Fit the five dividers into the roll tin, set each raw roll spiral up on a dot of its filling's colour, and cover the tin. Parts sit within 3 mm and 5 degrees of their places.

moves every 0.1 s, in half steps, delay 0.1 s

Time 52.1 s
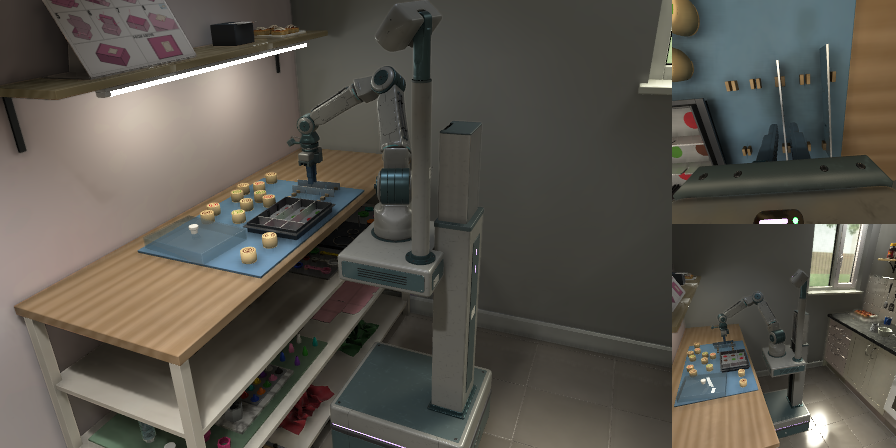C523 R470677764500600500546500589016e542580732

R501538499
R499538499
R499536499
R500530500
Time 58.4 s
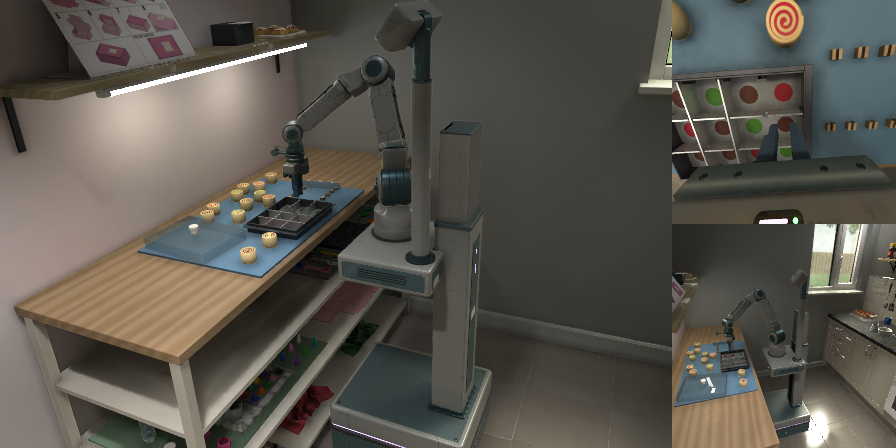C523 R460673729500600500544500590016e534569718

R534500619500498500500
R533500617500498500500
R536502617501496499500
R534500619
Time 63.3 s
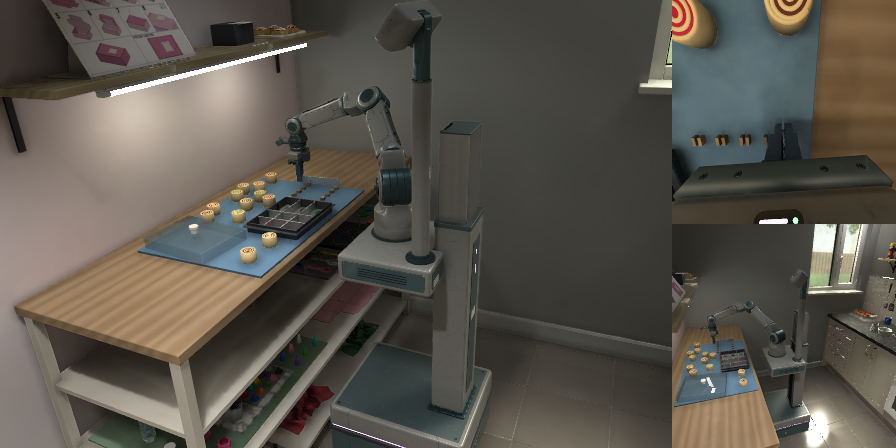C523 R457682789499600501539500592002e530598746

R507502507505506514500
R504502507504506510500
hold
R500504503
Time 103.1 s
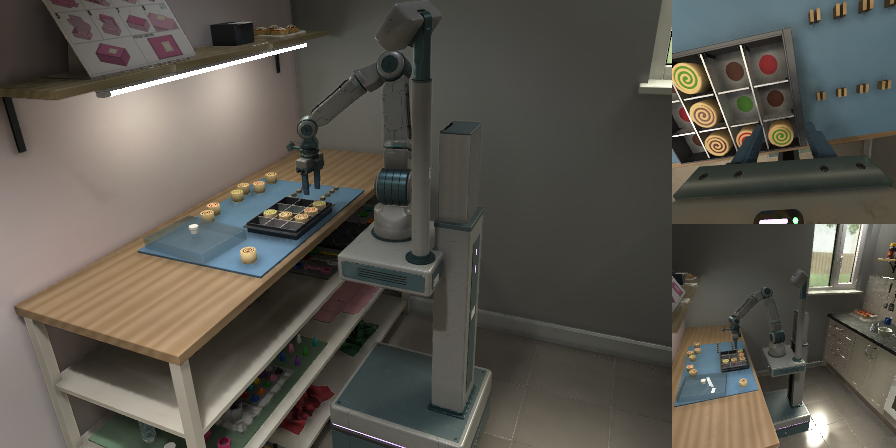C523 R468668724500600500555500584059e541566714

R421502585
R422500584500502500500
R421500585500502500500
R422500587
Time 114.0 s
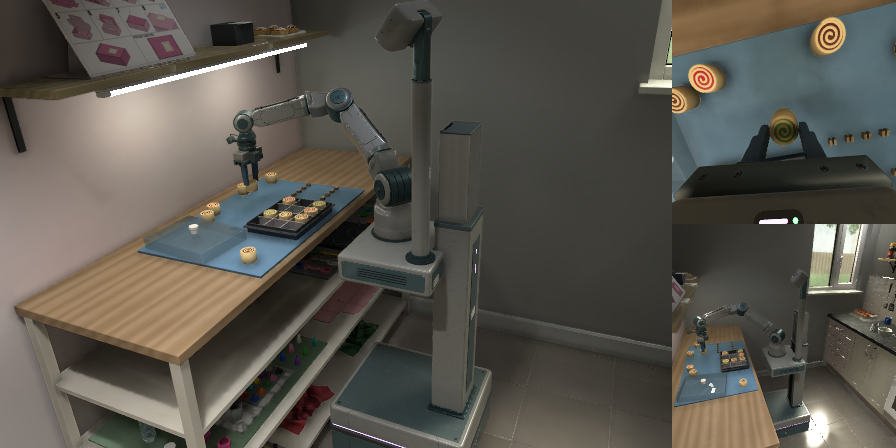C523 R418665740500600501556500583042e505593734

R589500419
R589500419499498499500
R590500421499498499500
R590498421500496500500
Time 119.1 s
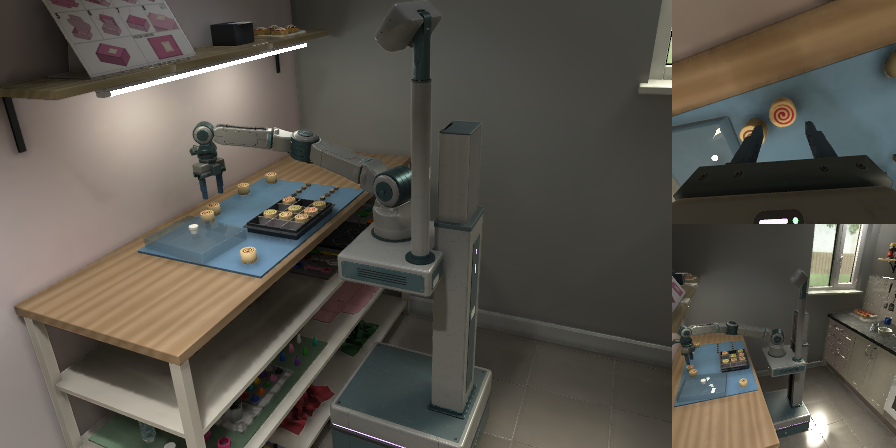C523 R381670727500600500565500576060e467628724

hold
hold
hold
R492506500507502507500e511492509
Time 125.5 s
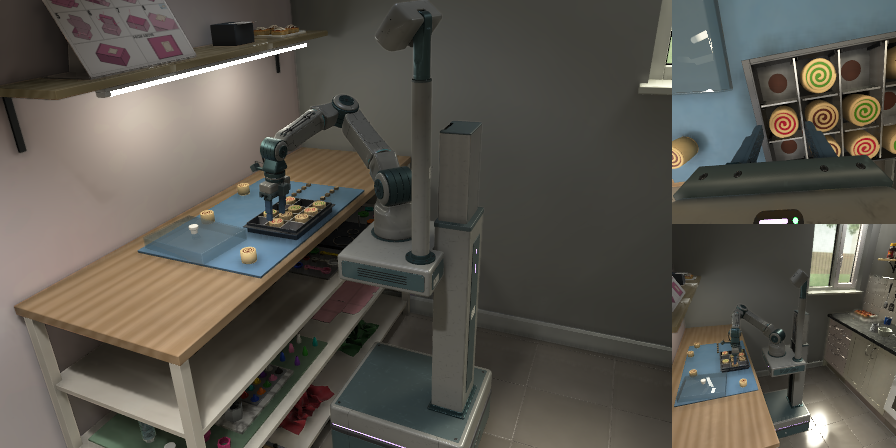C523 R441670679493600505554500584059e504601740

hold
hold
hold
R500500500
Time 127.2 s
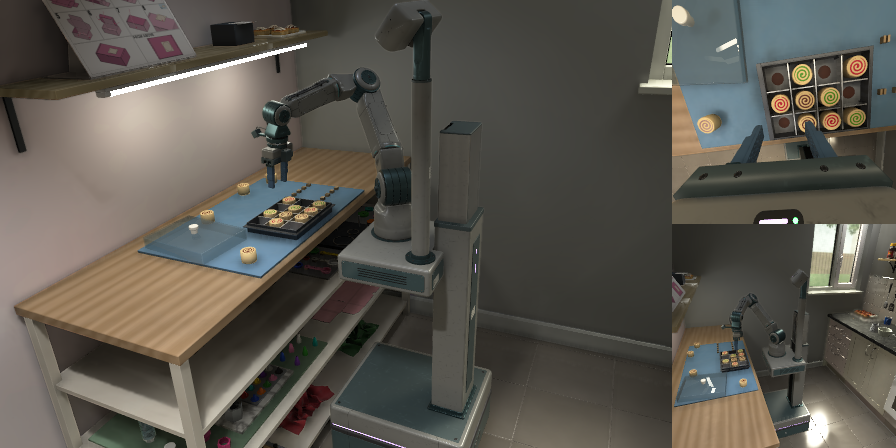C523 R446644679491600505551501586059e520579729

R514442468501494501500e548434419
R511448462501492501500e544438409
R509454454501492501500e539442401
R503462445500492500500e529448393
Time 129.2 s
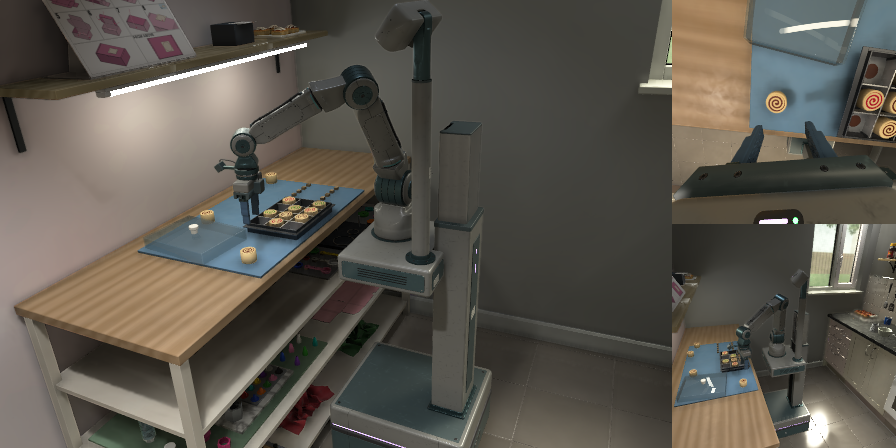C523 R427658630498600502526499596059e509565632

R480544491e467524473
R483538494497498497500e471520481
R489528497e479514487
R494518500
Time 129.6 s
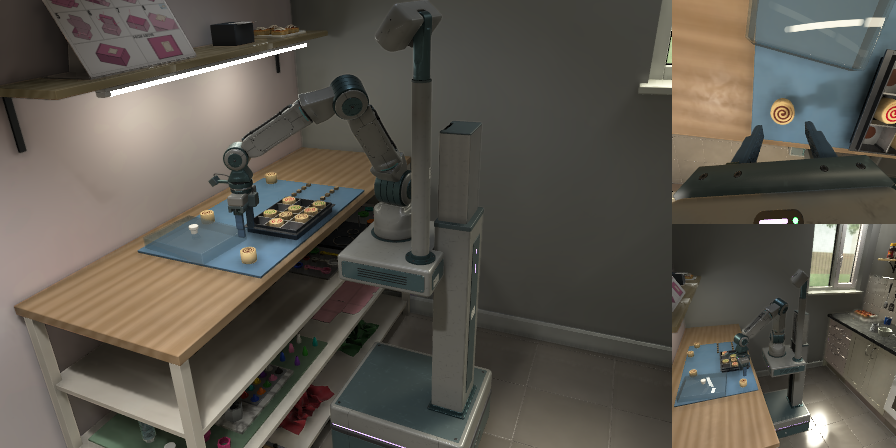C523 R423665629500600500525500597059e504569628

R499508499
hold
hold
R500502500
R500518500
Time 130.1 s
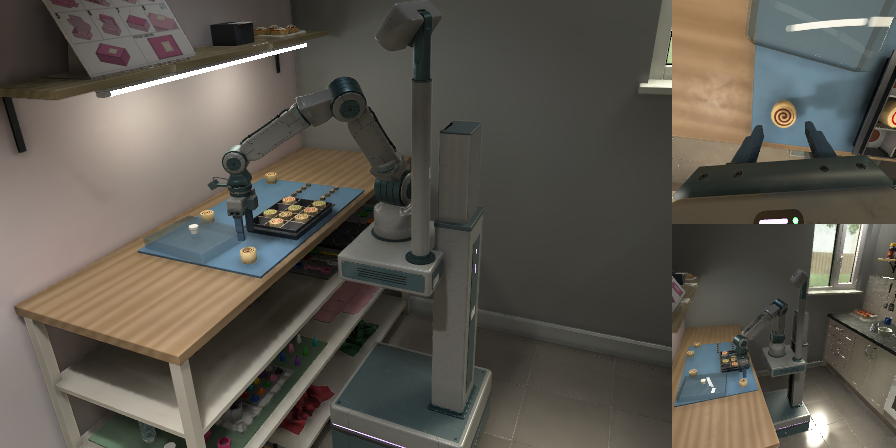C523 R423667628500600500525500597059e503570627

R500540500
R503558500
R503564500500500500497
R501548499
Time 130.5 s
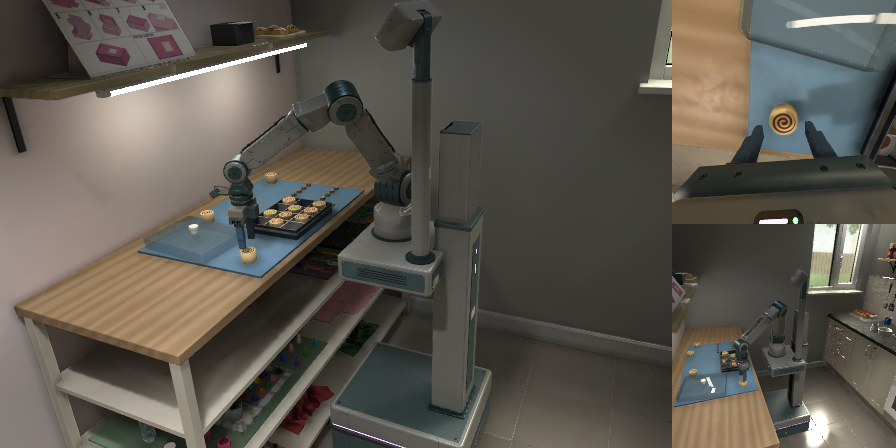C523 R423675628500600500525500597059e500572626

R500528500500500500497
R500510500
R500502500500500500497
hold
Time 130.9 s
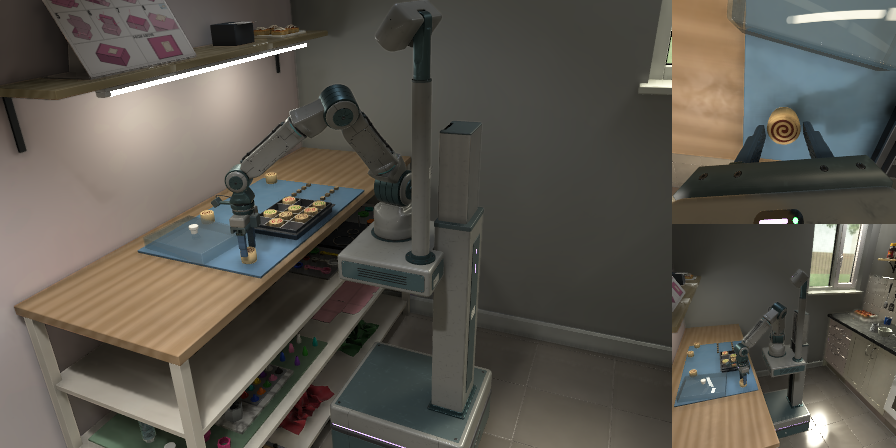C523 R423681628500600500525500597050e497574624

R500498500500500500497
hold
R501500501500500500497
hold
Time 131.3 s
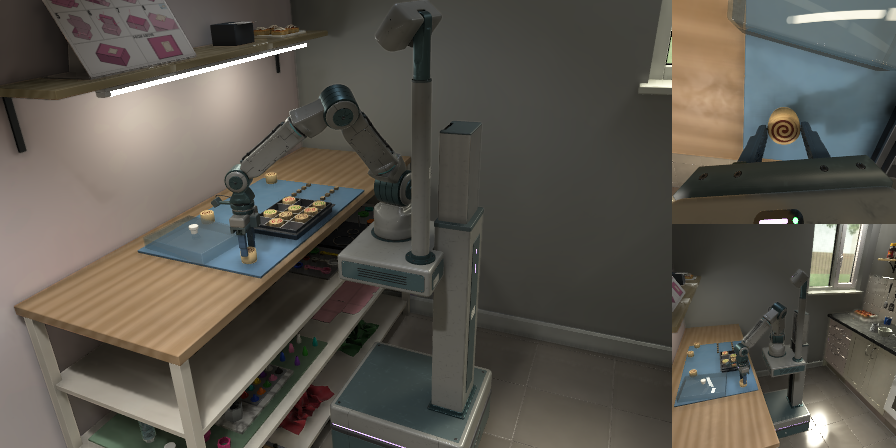C523 R423681628500600500525500597047e497574624

R500500500500500500497
R500496500
R500478500500500500497
R503456503499502501497
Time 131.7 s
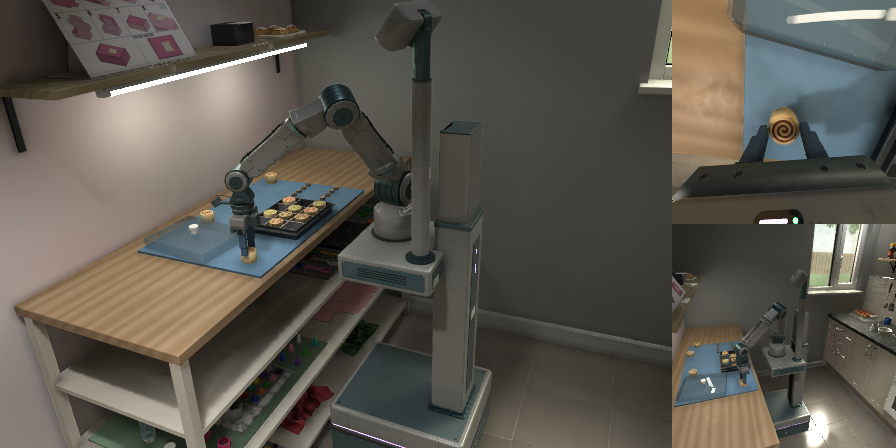C523 R423679628500600500525500597044e498574624

R512432519499504501497e536472521
R527424540500506500497
R546442564500506500500
R560470584500508500500
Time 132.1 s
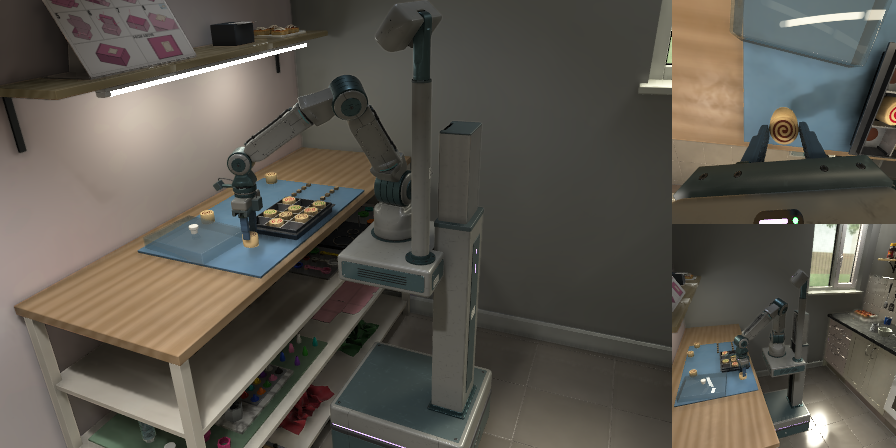C523 R428666635499600500529500596042e507566631

R566492594501508499500
R566498594501508499500
R568500593500506500500e542470559
R566500594500508500500
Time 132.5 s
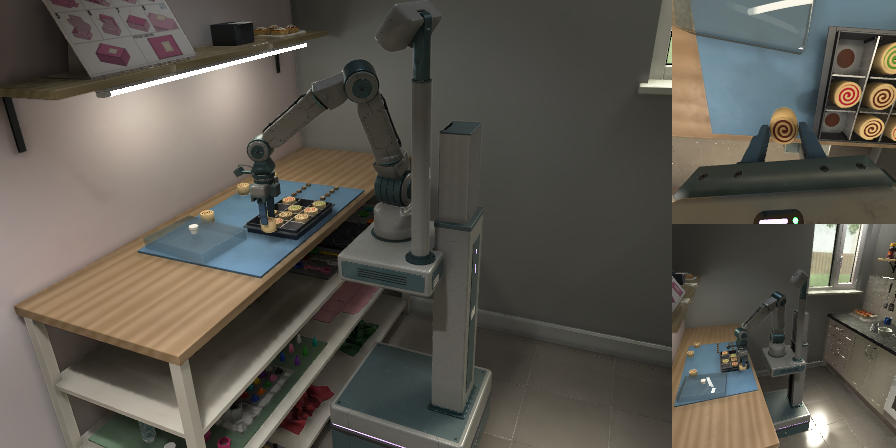C523 R441665654499600500534500594042e516559644

R565502593501508499500
R560506584501508499500
R543514561
R526522536
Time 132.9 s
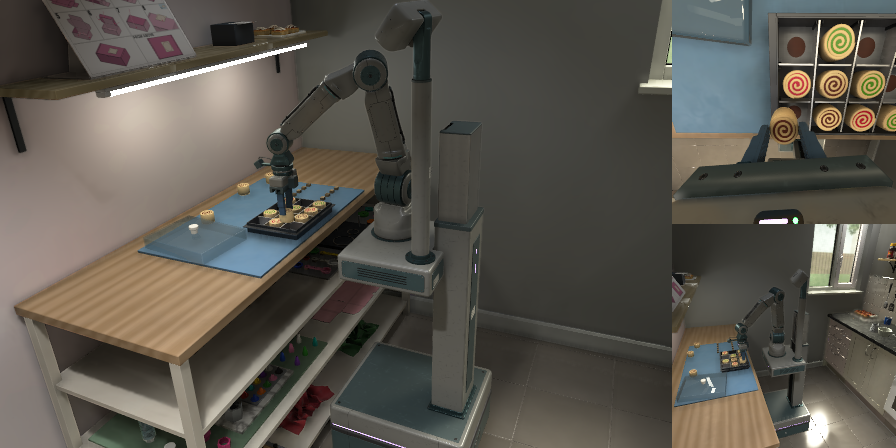C523 R452666669500600500538500592042e522556654

R508518514501502499500
hold
R500500500
hold
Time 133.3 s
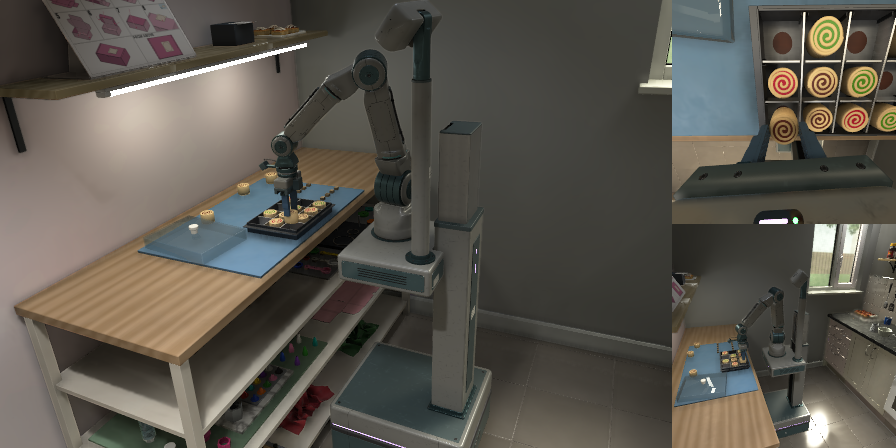C523 R454669672500600500539500592042e522556655

hold
R500512497
R503524494
R503538494
R501542499
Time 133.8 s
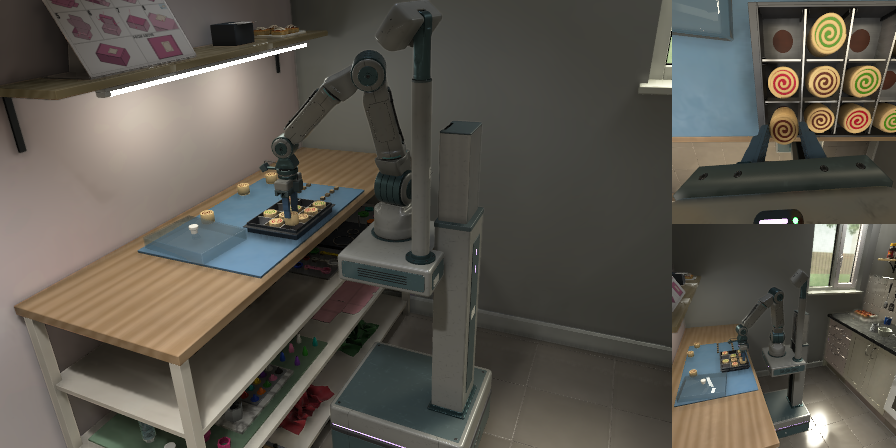C523 R455671671500600500539500592042e520556653

R501536501
R500524500499500501500
R500512500
R500506500500500500510
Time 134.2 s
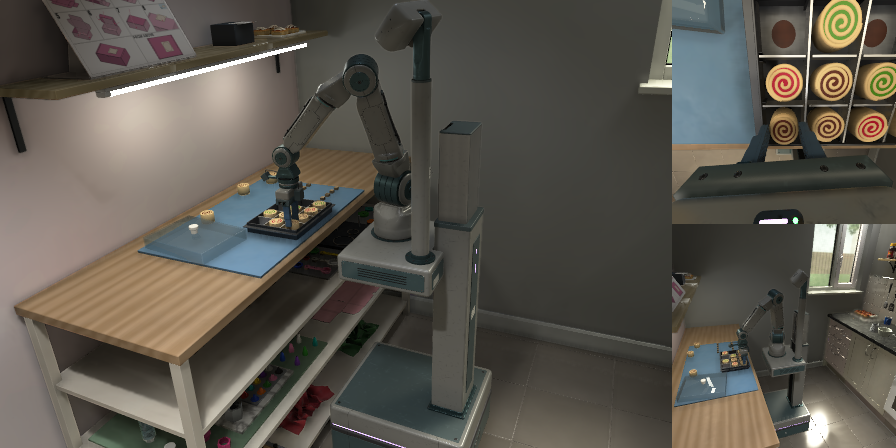C523 R455679671500600500539500592042e514558649

hold
hold
hold
hold
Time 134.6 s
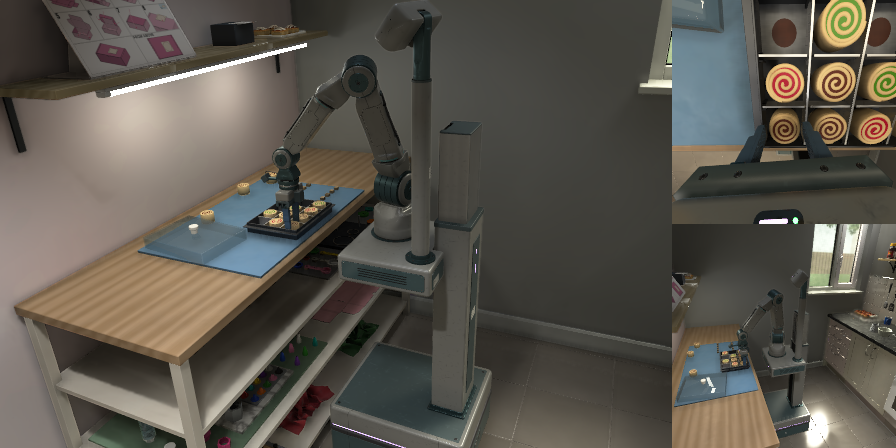C523 R455679671500600500539500592052e514559649

hold
R500480500500498500500
R496460504500496500508
R473446515499494501500e515494510
R447448528500492500500e485506492
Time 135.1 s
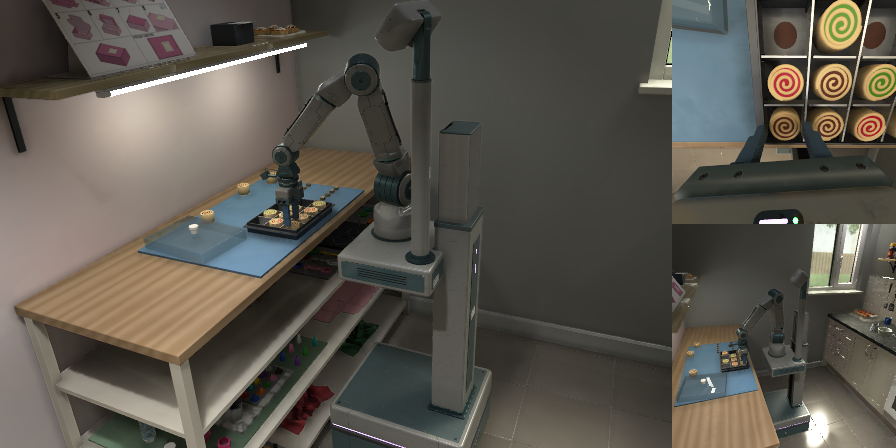C523 R454674672500600500537500593060e517557651

R418466538500490500500
R407486547500490500500
R399498551500490500500
R399500551500490500500
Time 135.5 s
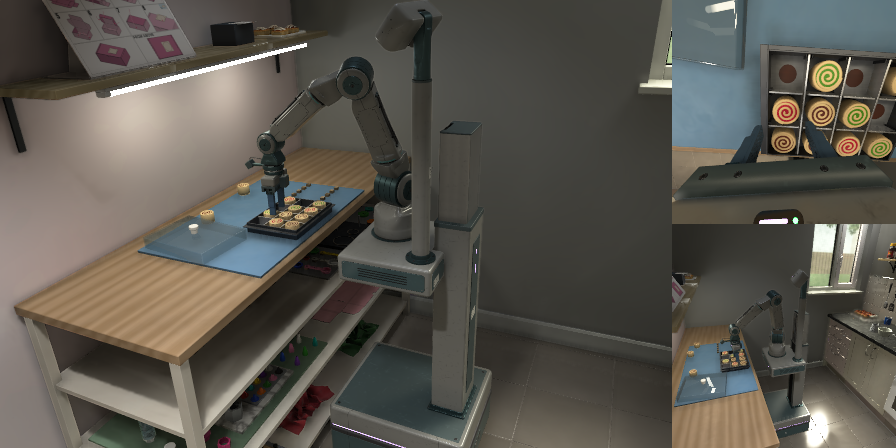C523 R438668679500600500531500595060e503563647

R401500549500490500500e405550498
R401502549500490500500
R399502548501490501500
R399500551501488501500
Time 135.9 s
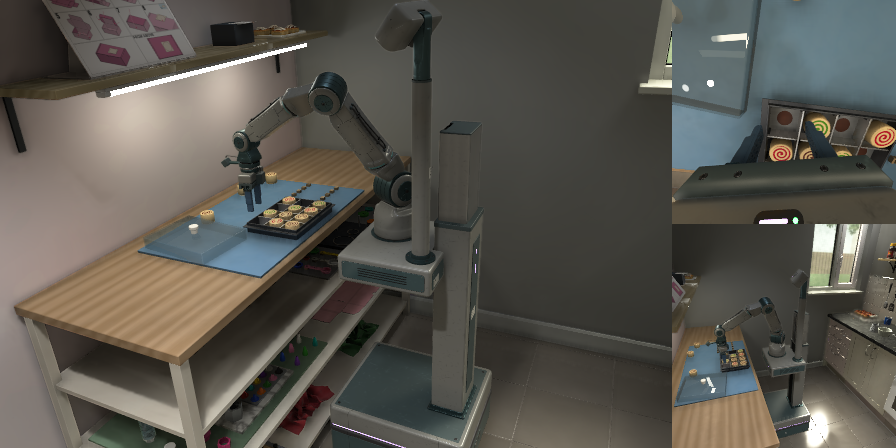C523 R418668689501600499524500597060e484573649

R399498551500488503500
R399500551499490501500e424566539
R401500549501490501500
R401500549501490501500
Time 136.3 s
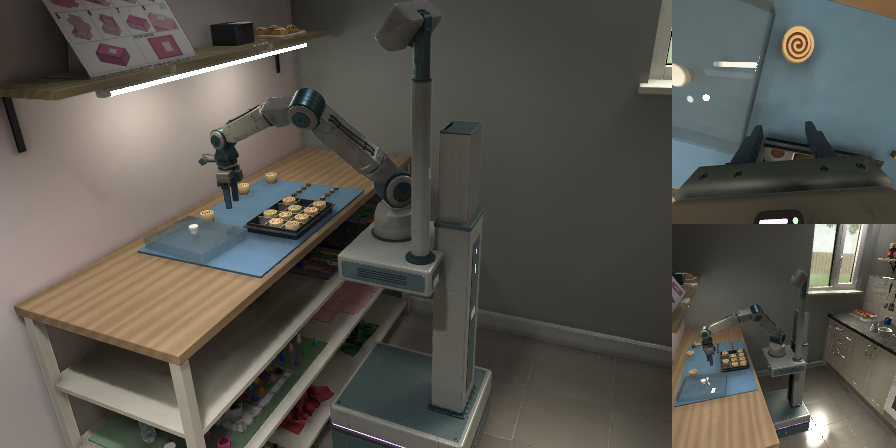C523 R400668698500600499517501598060e472583655

R404502546500490503500
R411506545499490501500
R435516530
R463524516501496501500
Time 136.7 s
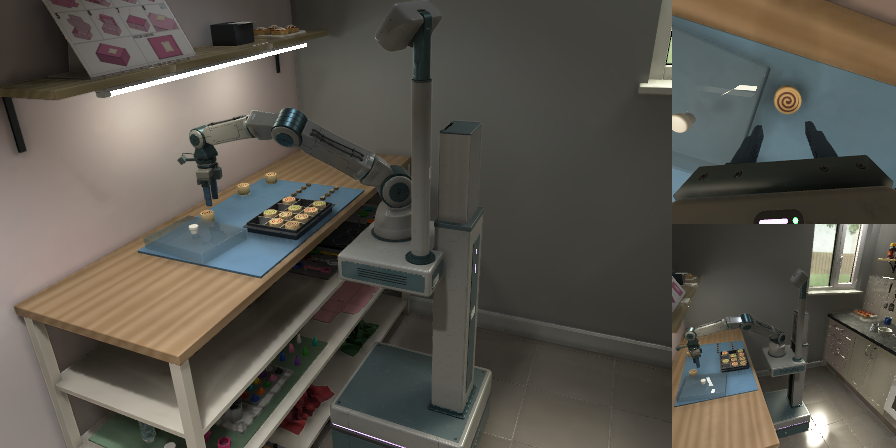C523 R380669709501600499510501600060e457603670

R486516505
R494506503500498503500
hold
hold
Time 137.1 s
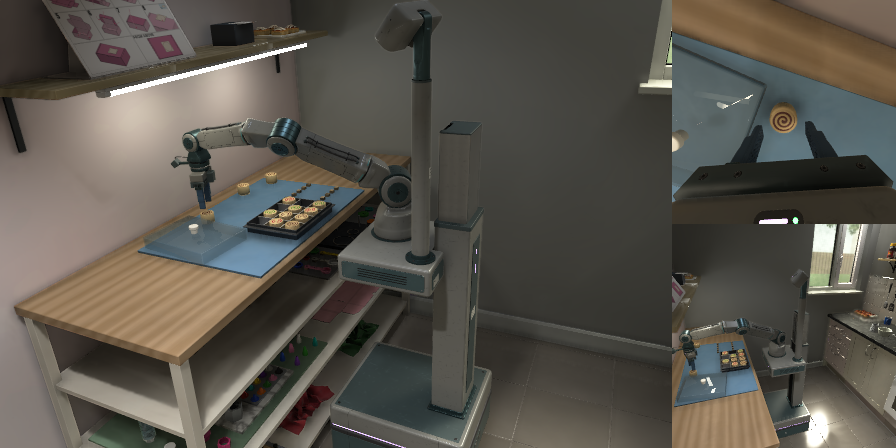C523 R376672710500600500508500600060e455605671

R501498499
R501506499
R501518499501500499500
R500532497
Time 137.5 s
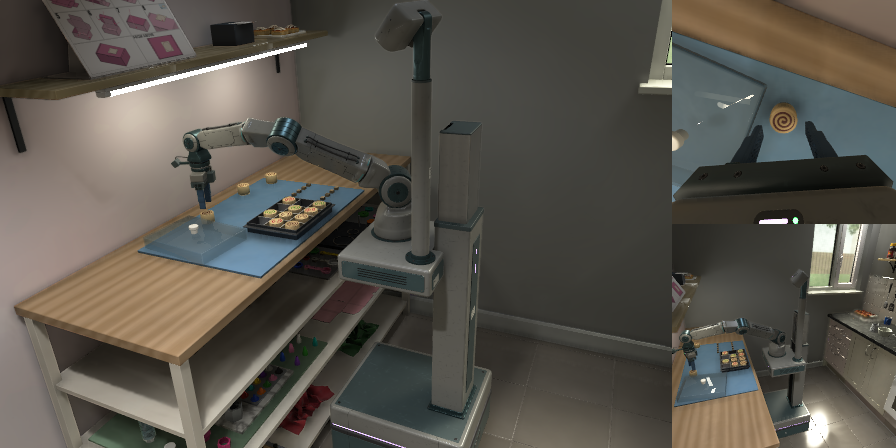C523 R377673710500600499508501600060e455605671

R500540497
R501534499500500500497
R501522501
R500508500500500500497
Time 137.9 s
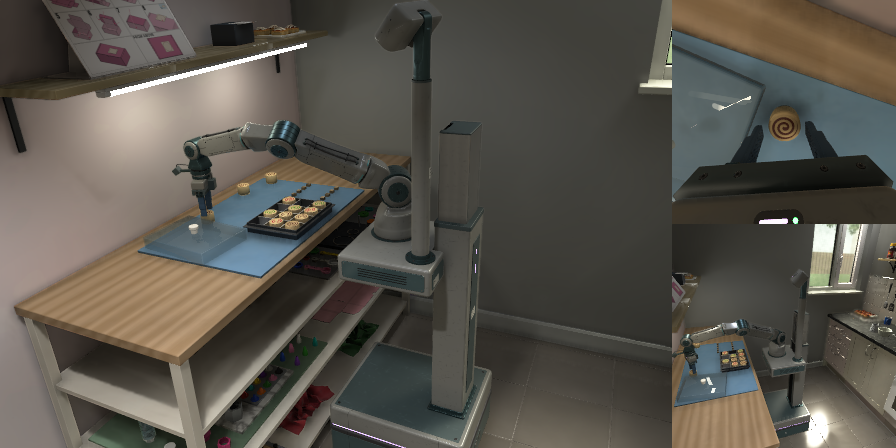C523 R377680709500600500508500600057e454607670

hold
R500500500500500500497
hold
R501500501500500500497
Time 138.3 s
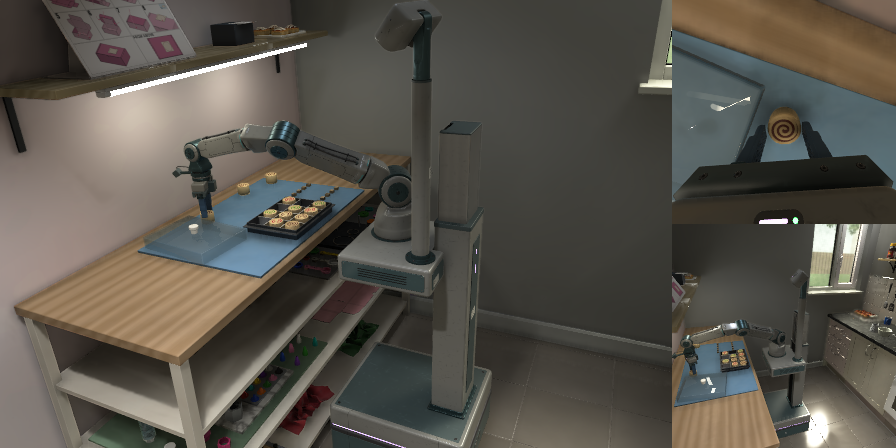C523 R377681709500600500508500600051e454607670

hold
R501500501500500500497
R500496500
R500478500500500500497
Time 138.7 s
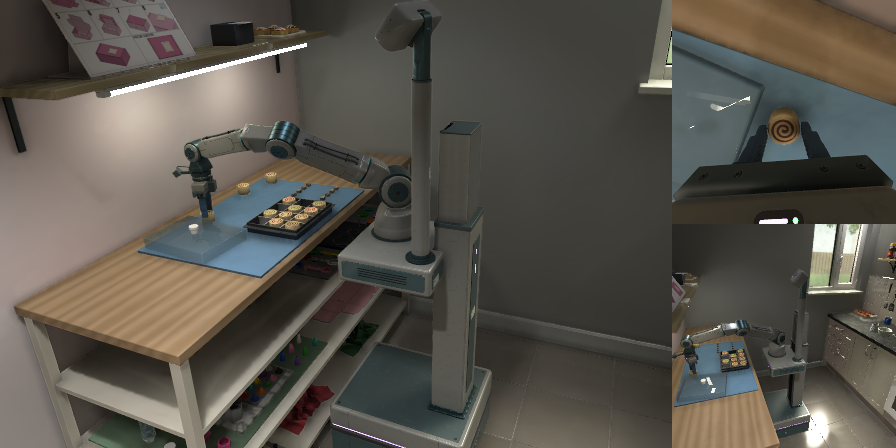C523 R377681710500600500508500600047e454607670

R504454499e507486493
R523430489500500500497
R545422477500498500497
R573440464500496500497
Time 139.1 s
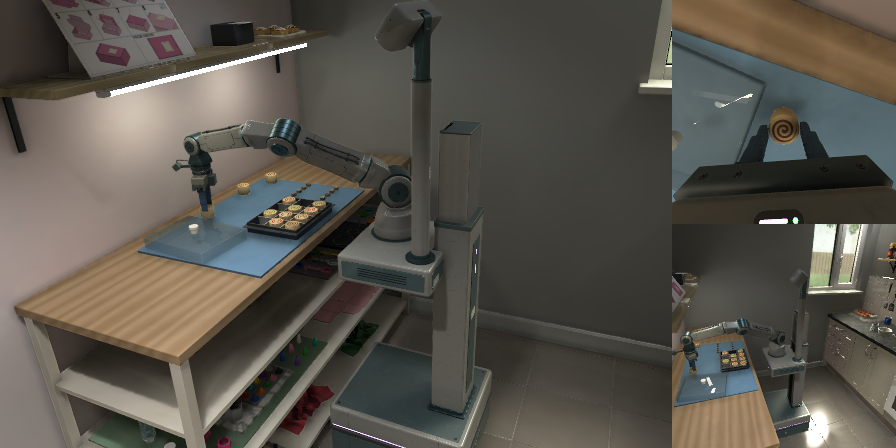C523 R378673709500600500508500600045e456604669

R596470456500496500497
R608494448500496500497
R608498448500496500500e582420445
R608500451501496499500
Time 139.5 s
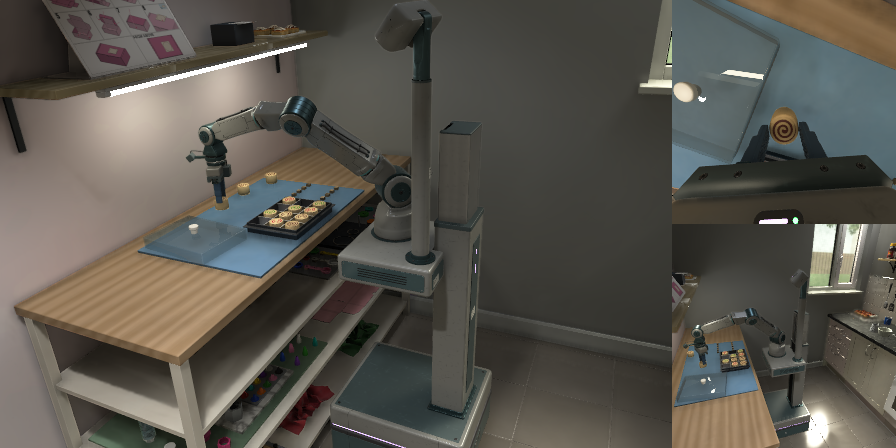C523 R395665701500600500506500600042e470585658

R606500450501496499500
R605502451499496499500
R598504455499496499500
R570514467
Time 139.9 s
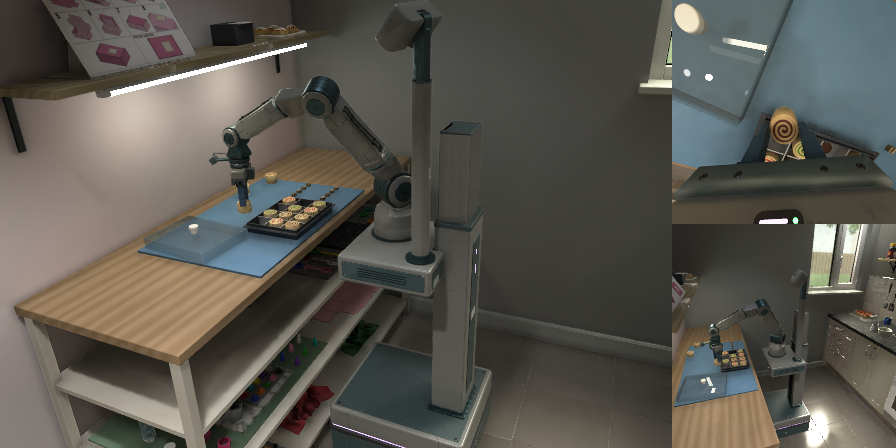C523 R417666690499600500503500600042e487571651

R542522480e524488488
R517520492e502500490
hold
hold
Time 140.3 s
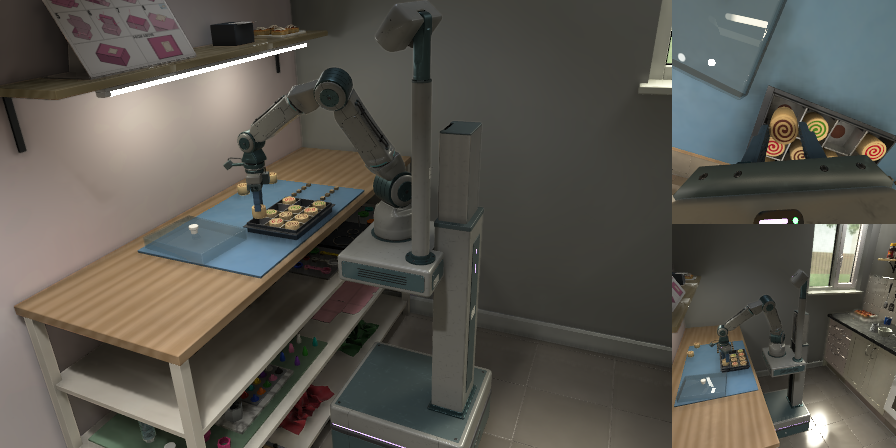C523 R427669686500600500502500600042e495567649

hold
hold
R499510501
R499524501500498500500
R499536501
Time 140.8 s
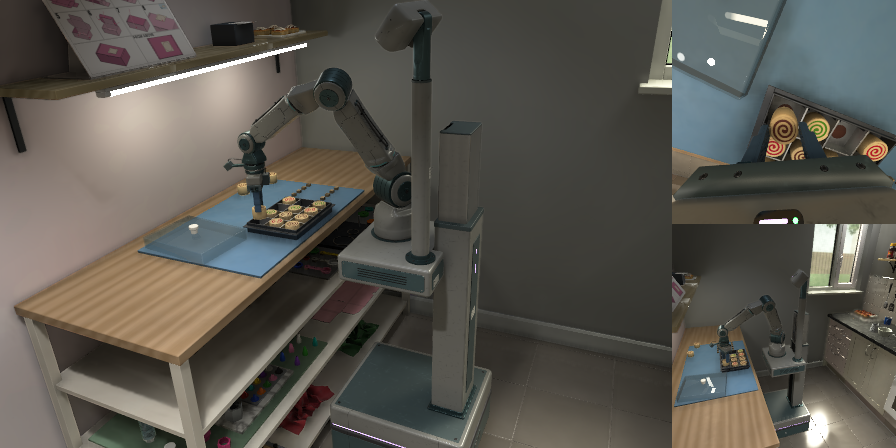C523 R427670686500600500502500600042e493567649

R501540501
R501536501
R500526500
R500512500
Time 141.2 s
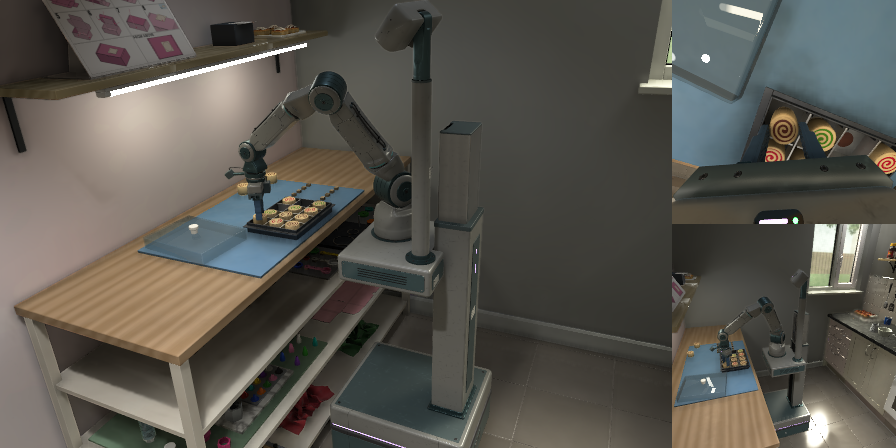C523 R427678686500600500501500600042e489570649

R501504499500500500510
hold
R500500500
hold
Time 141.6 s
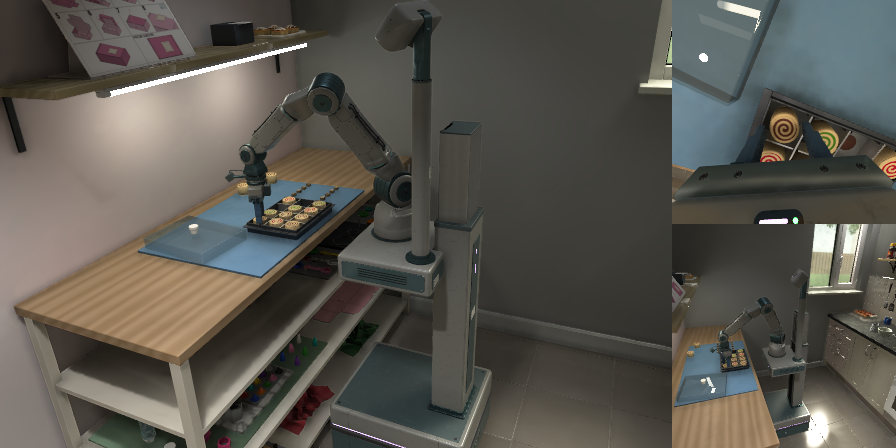C523 R427679686500600500501500600052e489570649

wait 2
R499478501500502500500
R497456508501506501508
R490444536501512501500
R481450570501518501500
R471470598500520500500
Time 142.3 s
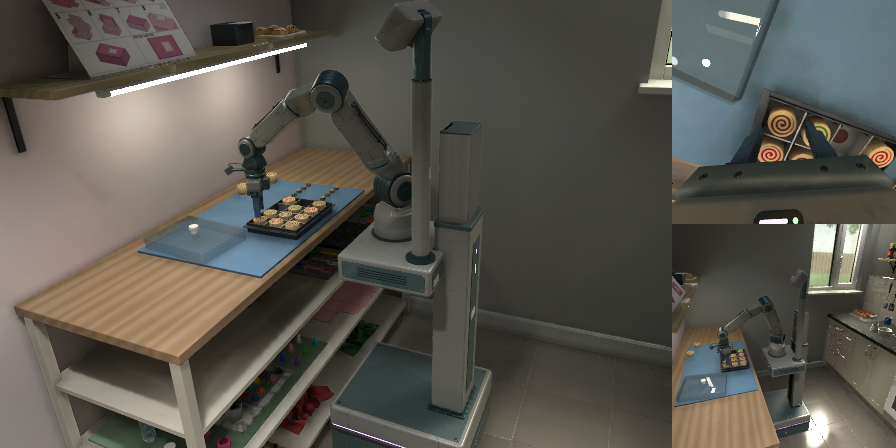C523 R426671690500600501506499600060e491568652

R467488611499520501500e446530537
R465498615500520503500
R467500616501522501500
R468500615501522501500
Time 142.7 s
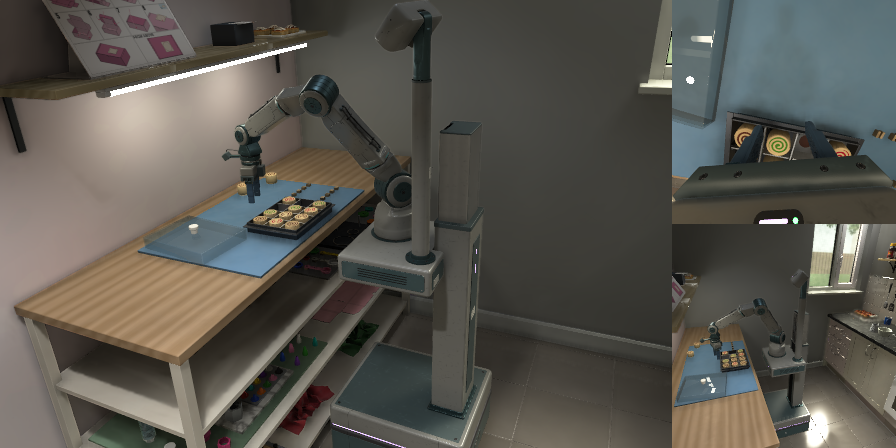C523 R420668709499600500519500598060e483573657

R467500616501522501500
R465500615501520504500
R467500616501520504500
R467500616500520503500e455562575
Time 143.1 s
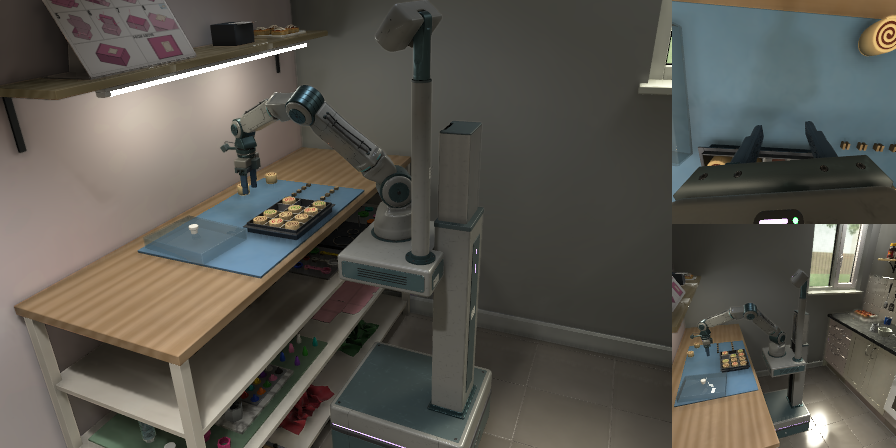C523 R413668732498600501533499594060e472582670

R467500616501522501500
R465500615501522501500
R465498615503520503500
R467502614501520504500
